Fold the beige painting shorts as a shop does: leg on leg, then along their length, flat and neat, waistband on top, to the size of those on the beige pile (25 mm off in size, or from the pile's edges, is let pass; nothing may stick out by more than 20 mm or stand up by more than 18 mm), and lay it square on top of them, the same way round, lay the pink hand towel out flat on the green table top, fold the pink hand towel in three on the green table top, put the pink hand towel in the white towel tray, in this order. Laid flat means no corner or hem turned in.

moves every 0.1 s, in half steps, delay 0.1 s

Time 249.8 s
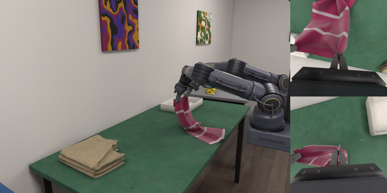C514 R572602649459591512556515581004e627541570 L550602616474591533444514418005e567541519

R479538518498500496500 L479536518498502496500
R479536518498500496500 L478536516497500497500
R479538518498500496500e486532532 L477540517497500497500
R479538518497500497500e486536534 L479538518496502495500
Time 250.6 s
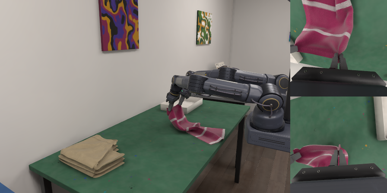C514 R562619656466594507556514581004e621553585 L539619623480594529444514418005e565554530

R493516505 L493514505497502499500
L497506503
L500500500500500500500
R502498499
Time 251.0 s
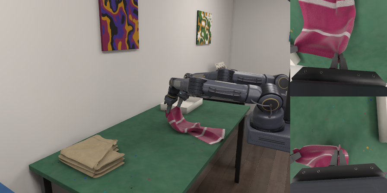C514 R560623658467594507556514581004e620555588 L537623625482594528444514419005e566557532

hold
L503498501
hold
B504500500
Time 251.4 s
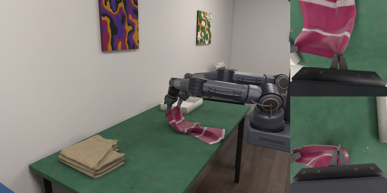C514 R559623658467594507556514581004e620555588 L537623625482594529444514418005e566557532

B515500501
R501500502499500498500 B529500501
B540500501
B548500502
